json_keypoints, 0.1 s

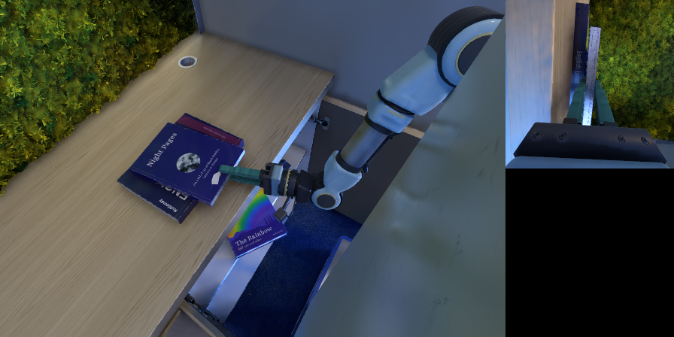R 700 30 442, 95 31 -1, 1 0 100, 16. Camera 415 301 1028, 33 -45 -83, -85 -53 -5
{"arm": {"points": [586.5, -7.3, 443.4, 700.3, 30.3, 424.6, 700.5, 30.5, 460.2]}}

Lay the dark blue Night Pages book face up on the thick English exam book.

{"arm": {"points": [586.9, -7.2, 444.7, 700.6, 30.4, 413.3, 701.1, 30.7, 473.9]}}
